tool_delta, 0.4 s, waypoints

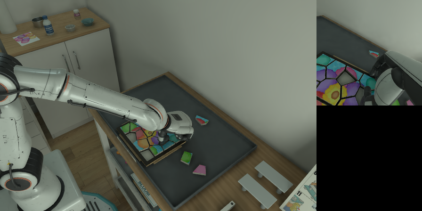R 39 781 652, -8 99 12, 85 0 53, 22, tips 23 36 154, 24 97 156, 9 62 105, -14 57 90, -30 55 83. Base. Camera 807, -2 68 74, 100 3 0

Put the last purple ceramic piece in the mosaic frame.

R528485479502498488515t496490512i498510512m500500500r500500504l501500501 B500500500
